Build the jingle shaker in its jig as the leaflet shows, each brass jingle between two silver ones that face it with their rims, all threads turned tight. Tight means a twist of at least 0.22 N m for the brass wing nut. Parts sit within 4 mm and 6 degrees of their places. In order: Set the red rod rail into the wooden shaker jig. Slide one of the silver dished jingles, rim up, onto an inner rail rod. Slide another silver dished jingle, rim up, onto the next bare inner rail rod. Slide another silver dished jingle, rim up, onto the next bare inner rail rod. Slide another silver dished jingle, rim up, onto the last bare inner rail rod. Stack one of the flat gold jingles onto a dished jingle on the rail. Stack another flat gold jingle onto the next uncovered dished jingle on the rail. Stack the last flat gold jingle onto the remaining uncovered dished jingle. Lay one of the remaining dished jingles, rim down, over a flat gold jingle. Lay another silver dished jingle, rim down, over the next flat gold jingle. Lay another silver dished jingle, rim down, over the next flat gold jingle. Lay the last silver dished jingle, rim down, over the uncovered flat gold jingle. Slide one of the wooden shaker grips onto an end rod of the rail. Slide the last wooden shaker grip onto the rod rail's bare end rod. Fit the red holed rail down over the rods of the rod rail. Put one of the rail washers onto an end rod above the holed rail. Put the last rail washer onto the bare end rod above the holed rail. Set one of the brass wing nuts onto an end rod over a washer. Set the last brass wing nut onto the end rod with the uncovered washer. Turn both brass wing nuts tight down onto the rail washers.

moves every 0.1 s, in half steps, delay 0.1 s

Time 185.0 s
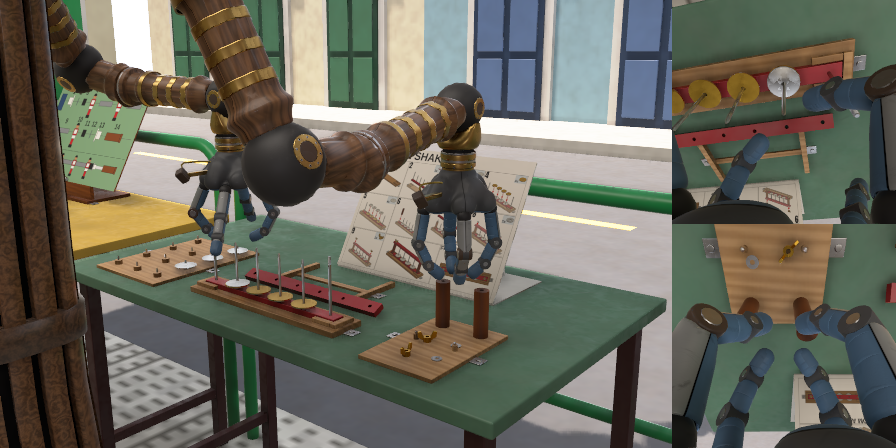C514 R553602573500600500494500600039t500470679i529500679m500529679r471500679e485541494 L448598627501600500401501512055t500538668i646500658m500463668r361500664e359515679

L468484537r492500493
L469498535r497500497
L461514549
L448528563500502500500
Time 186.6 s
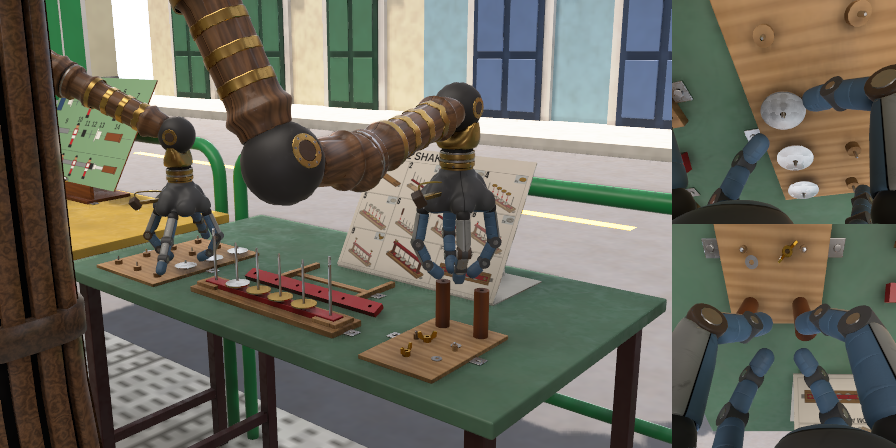C514 R552602573500600500495500600039t500470679i529500679m500529679r471500679e485540494 L412625673500600500401500515055t500538668i646500658m500463668r354500657e323502685

L501514498
hold
hold
Lt500496496m500504495
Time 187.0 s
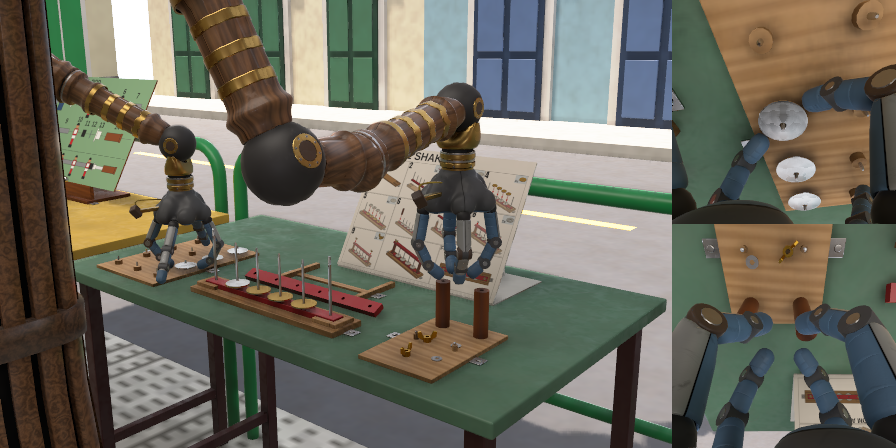C514 R552602573500600500494500600039t500470679i529500679m500529679r471500679e485540494 L412628672500600500401500515054t500537668i646500658m500463668r354500657e324504684

Lt500495495
Lm500504496
Lm500504499
Lt500499500m500505500
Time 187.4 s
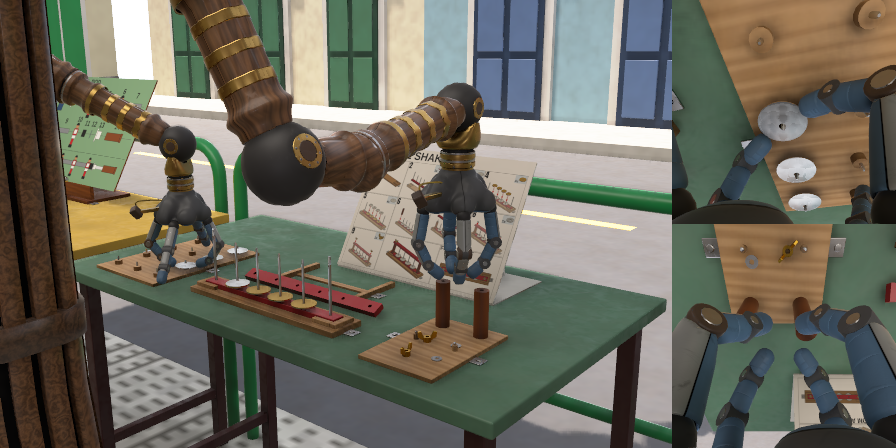C514 R553602573500600500495500600039t500470679i529500679m500529679r471500679e485540494 L412629672500600500401500515045t500532663i646500658m500467663r354500657e324504683

Lt500499500
Lt500502502m500501499
Lt500499500i498500502m500504497r505500504
L498492499i493500506r507500506
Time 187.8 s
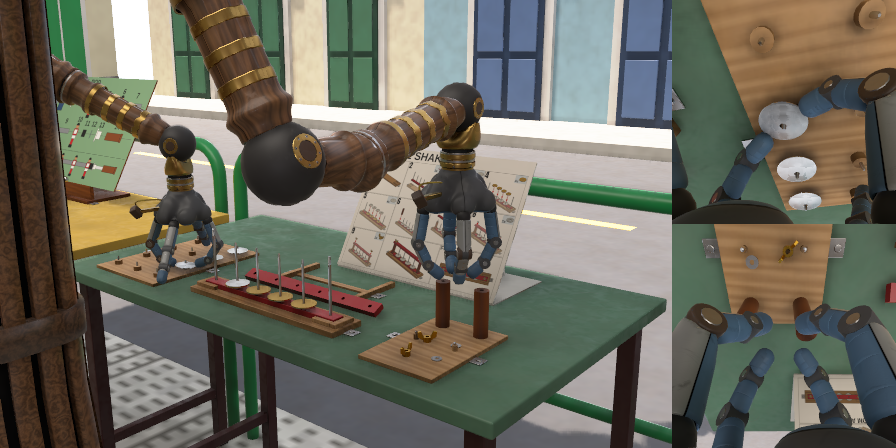C514 R553602573500600500495500600039t500470679i529500679m500529679r471500679e485540494 L412628672500600500401500515044t500533664i646500658m500470663r354500657e324504683

L498480499t500497497i492500507m500505498r508500506
L500464496t500496497i492500507m500506498r508500506
L505448491i493500505r508500506
L515434478i495500504r508500505
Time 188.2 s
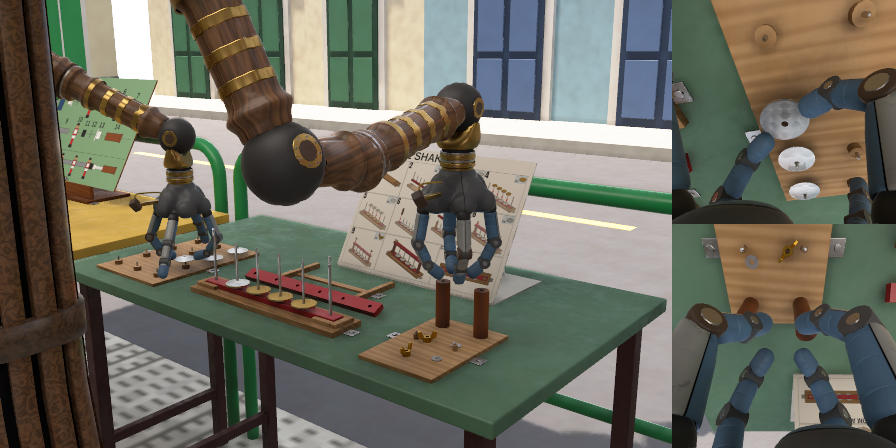C514 R553602573500600500494500600039t500470679i529500679m500529679r471500679e485540494 L413623672500600500401500515040t500532663i637500665m500472662r364500665e322502684

L531424458i495500503r508500505
L543420444t500497499i495500503r508500505e534490517
L549424438500498500500i497500502r507500504
L555434432i495500503r507500504
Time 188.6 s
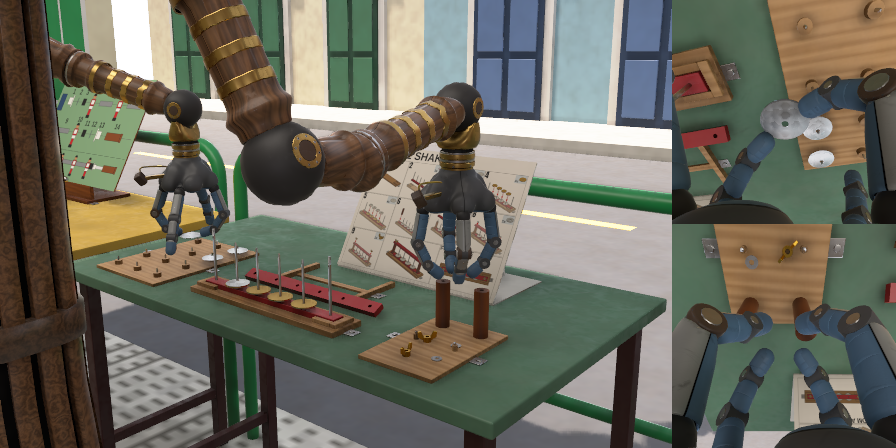C514 R552602573500600500495500600039t500470679i529500679m500529679r471500679e485540494 L420606663500600500401500515040t500532663i630500670m500472663r374500671e325499687

L560448424
L564464419
L566478416499498502500i497500501
L567488414
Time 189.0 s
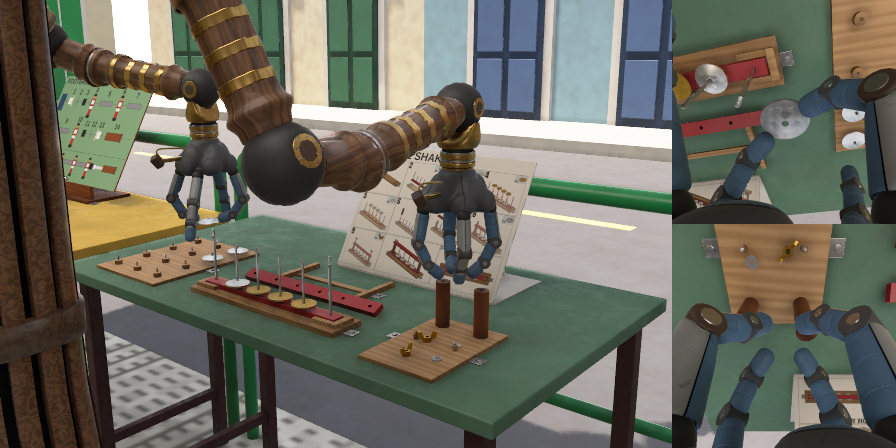C514 R553602573500600500495500600039t500470679i529500679m500529679r471500679e485540494 L434596647500600500401500514040t500532663i626500672m500472663r379500674e338503688

L567496414i497500501e591538474
L567500414i497500501e590536468
L566500416501498498500e588536463
L562500420
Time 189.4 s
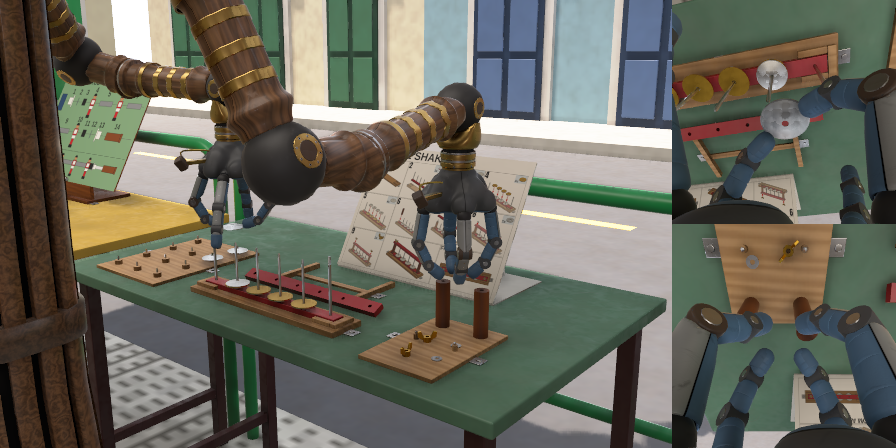C514 R553602573500600500494500600039t500470679i529500679m500529679r471500679e485540494 L449596628499600500401499513040t500532663i621500674m500472663r379500674e358512682

L554502430
L538510450499500497500
L517520478
L503520495
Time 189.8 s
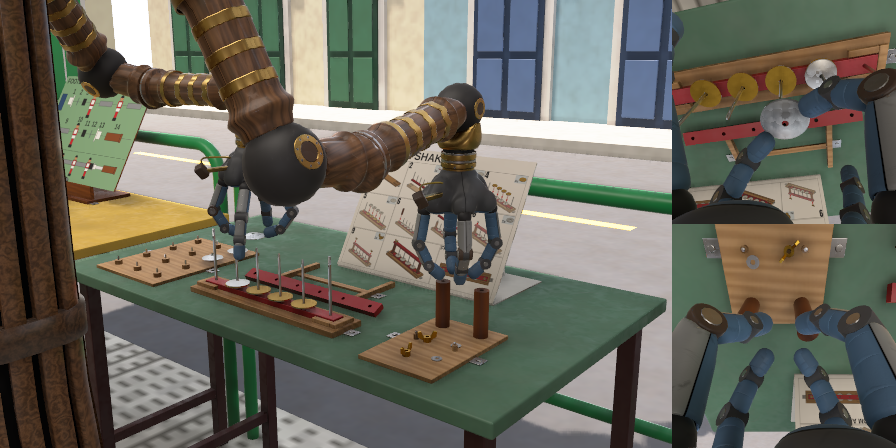C514 R553602573500600500494500600039t500470679i529500679m500529679r471500679e485540494 L460597615499600500401499512040t500532663i621500674m500472663r379500674e373518673

L497510501
hold
hold
Lm500506496
